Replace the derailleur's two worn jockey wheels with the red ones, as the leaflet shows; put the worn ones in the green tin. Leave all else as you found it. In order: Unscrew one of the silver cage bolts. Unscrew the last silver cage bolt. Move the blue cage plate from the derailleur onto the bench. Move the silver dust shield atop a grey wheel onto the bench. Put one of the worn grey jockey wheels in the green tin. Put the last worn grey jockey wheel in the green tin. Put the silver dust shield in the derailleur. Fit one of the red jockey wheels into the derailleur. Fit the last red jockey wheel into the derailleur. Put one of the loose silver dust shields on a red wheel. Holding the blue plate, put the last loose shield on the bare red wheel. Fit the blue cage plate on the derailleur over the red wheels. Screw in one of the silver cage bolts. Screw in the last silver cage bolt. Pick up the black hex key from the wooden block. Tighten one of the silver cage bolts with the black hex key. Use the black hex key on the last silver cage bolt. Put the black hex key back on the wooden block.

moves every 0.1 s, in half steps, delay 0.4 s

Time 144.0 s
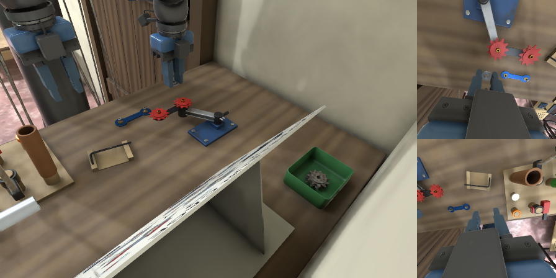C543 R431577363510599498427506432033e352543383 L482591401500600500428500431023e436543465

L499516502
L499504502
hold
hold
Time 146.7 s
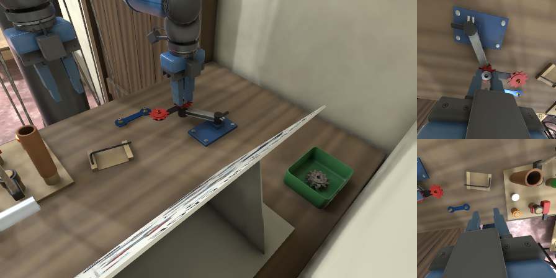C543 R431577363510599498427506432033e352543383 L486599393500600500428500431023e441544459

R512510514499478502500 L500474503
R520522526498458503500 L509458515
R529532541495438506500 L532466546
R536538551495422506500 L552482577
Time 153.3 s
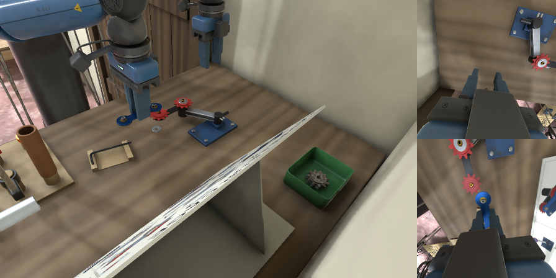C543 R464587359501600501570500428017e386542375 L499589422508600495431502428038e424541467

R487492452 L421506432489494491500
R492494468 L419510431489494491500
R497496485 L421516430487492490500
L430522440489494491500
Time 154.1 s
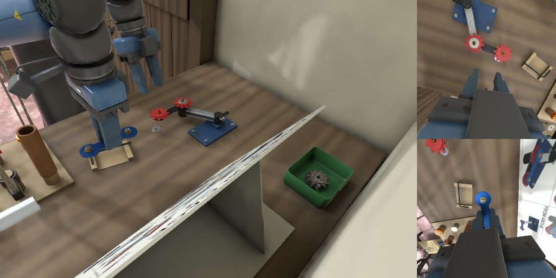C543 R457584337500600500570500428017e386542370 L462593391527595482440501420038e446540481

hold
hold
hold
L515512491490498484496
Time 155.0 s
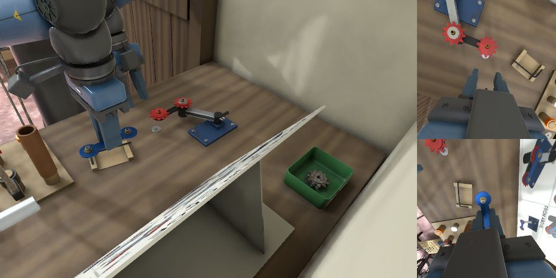C543 R457584337500600500570500428017e386542370 L460600386535590476443500418038e449540480

L519518489493498489500
L515516491
L513516493498500499500
L512514494
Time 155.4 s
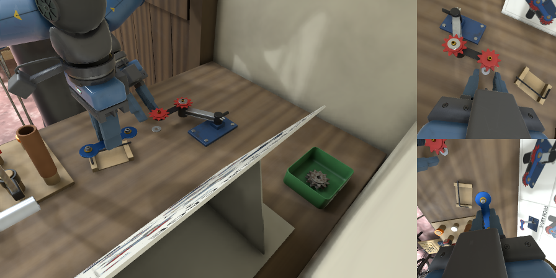C543 R458584337500600500570500428017e386542370 L467606383558573464447500415034e451541478

L508512496
L504510498
L501506498
hold
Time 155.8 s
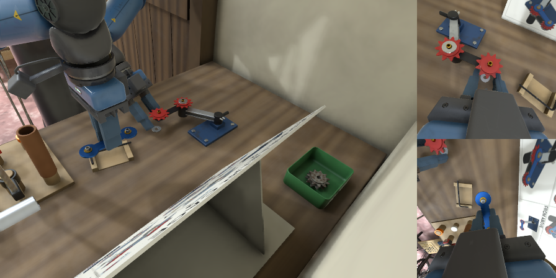C543 R457584337500600500570500428017e386542370 L471610381560570462447500415034e450541476

hold
hold
L501504498
L501504498502500501483
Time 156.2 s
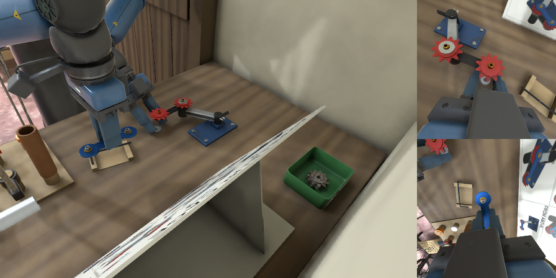C543 R457584337500600500570500428017e386542370 L472611380560570462447500415034e449541476

hold
hold
hold
hold
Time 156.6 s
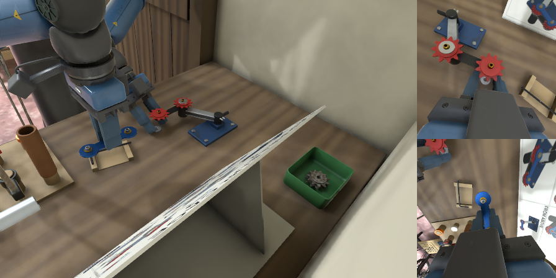C543 R457584337500600500570500428017e386542370 L472611380560570462447500415034e449542476

hold
hold
L502504501500500500493
L502504501500500500504
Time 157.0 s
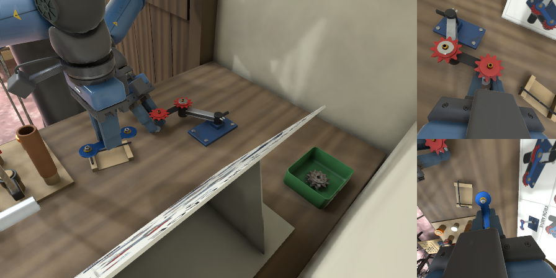C543 R457584337500600500570500428017e386542370 L471611380560571462447500415023e449542476

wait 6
L502500501
L498498503
L489498511
L481498521
L479498524
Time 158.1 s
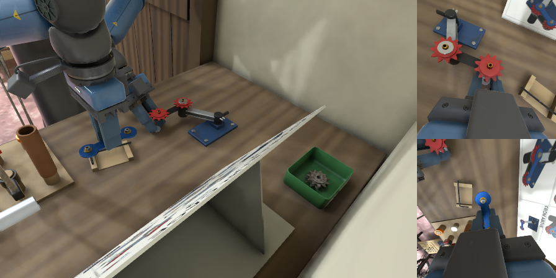C543 R457584337500600500570500428017e386542370 L472611380560570462447500415023e449542476

L478500521
L484502518
L489502514500500500513
L494500508
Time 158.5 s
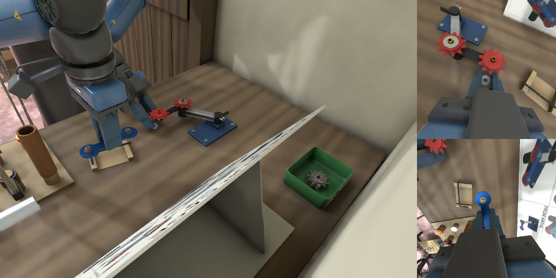C543 R458584337500600500570500428017e386542370 L468611384560571462447500415023e452541478

hold
hold
hold
hold
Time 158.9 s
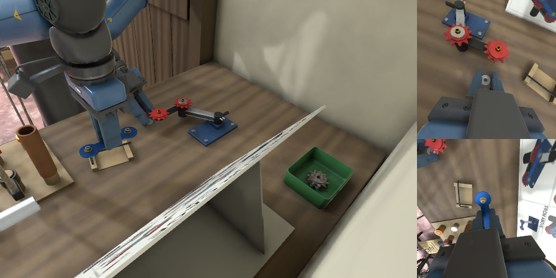C543 R458584337500600500570500428017e386542370 L465611387560570462447500415023e455540479

L500500500503500502500
L500498500512500517500
L502496501521502532500
L500496503526504541500
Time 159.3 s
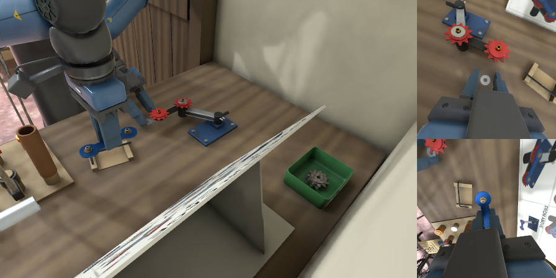C543 R457584337500600500570500428017e386542370 L465611387560570462447500415036e454540479

L496500502528504545500
L494502501528504545500
L493504502529504544500
R500500500 L493506502529504541500
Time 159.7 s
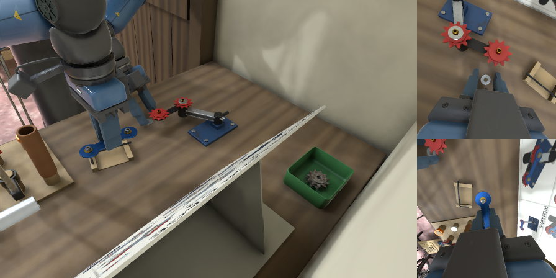C543 R458584337500600500570500428017e386542370 L466611387543586473446501416036e448540480

L495508503526506538500
L498510503516504525500
L499512502
L499510502
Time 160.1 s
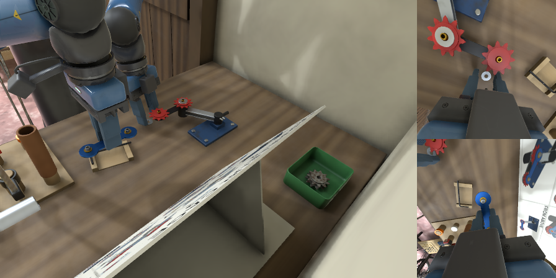C543 R457584337500600500570500428017e386542370 L464612388511599493443500418036e442543470

hold
hold
hold
L500502500500500500465
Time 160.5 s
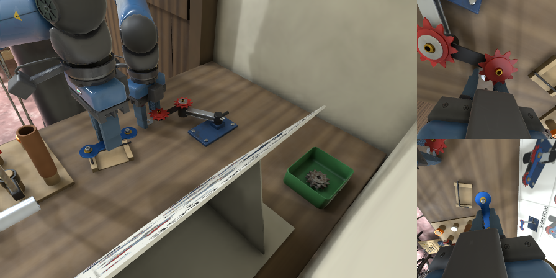C543 R457584337500600500570500428017e386542370 L464614388500600500442500419036e442544464

hold
hold
hold
hold
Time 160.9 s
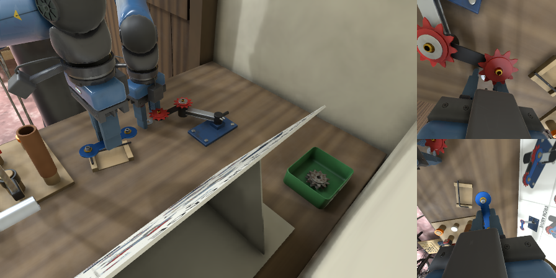C543 R457584337500600500570500428017e386542370 L464614388500600500441500419036e442544464

hold
L500498500
L500480500
L500454500
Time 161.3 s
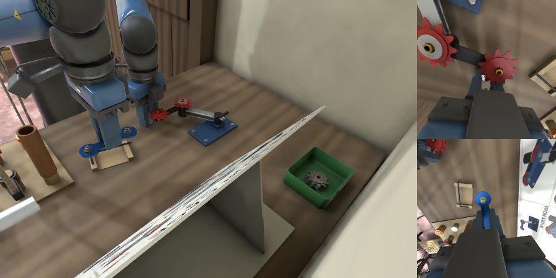C543 R457584337500600500570500428017e386542370 L464614388500600500441500419023e442544464

L500426500
L504412495500502500500
L522420479503512500500
L541440461503522500500
L542472459500522500500
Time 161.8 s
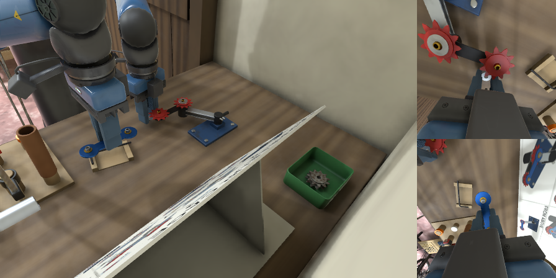C543 R457584337500600500570500428017e386542370 L464607388500600499441500419023e442544465

L533502468500518500500
L519518482500510500500
L507524495
L499516502
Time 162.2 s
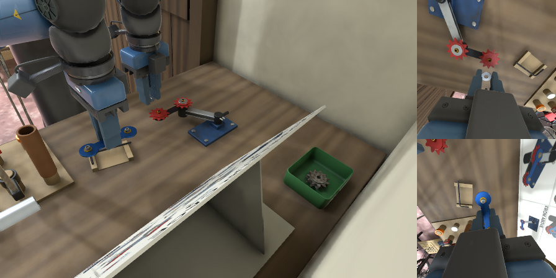C543 R457584337500600500570500428017e386542370 L470591382500600500433500426023e444545456

hold
hold
L501500498
hold
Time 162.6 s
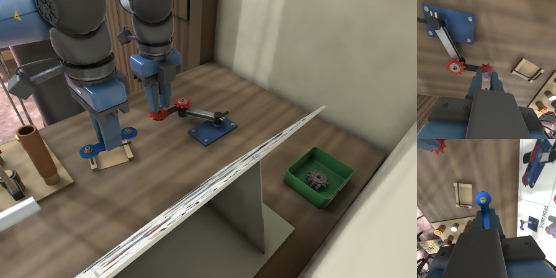C543 R458584337500600500570500428017e386542370 L473595379500600500428500430023e445545454

hold
hold
hold
L500504500
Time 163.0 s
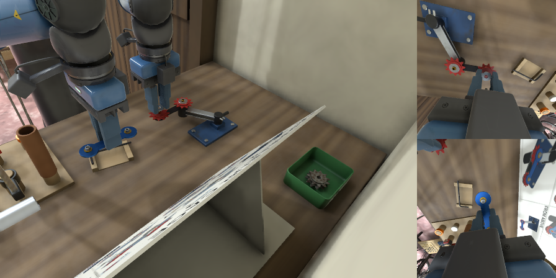C543 R457584337500600500570500428017e386542370 L473595379500600500428500430023e445545454

L500508500
L500510500
L499510502
L499510502
